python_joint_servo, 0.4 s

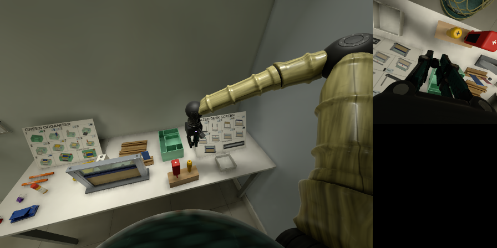R joints 123 36 48 124 102 59 -112, 594 -114 262, 0 0 -100, -12 99 0, 19. Torso joints 719. Base. Camera 133 -12 825, 74 -10 -66, -14 -99 0
arm.servo_j([2.142, 0.634, 0.844, 2.166, 1.779, 1.031, -1.958])
arm.gripper.move(0.019)
torso.move(0.719)
base.move(0.000, 0.000, 0.000)

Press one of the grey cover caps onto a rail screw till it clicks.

arm.servo_j([2.172, 0.642, 0.864, 2.162, 1.827, 1.064, -1.983])
arm.gripper.move(0.000)
